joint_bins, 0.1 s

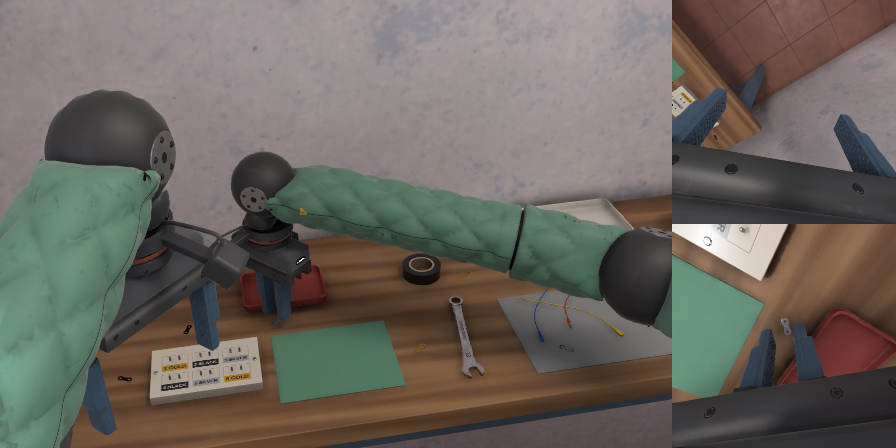R joints 73 35 -62 61 -111 98 -66, 1003 -379 791, 0 0 -100, 100 -4 0, 20. L joints 87 21 -63 92 87 -116 69, 795 0 1059, 0 0 -100, 0 100 0, 110. Torso joints 518. Camera 368 308 1515, 51 -68 -53, -81 -58 -4

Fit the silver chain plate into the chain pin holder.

128 128 128 128 128 128 128 45 128 128 128 128 128 128 128 255 128
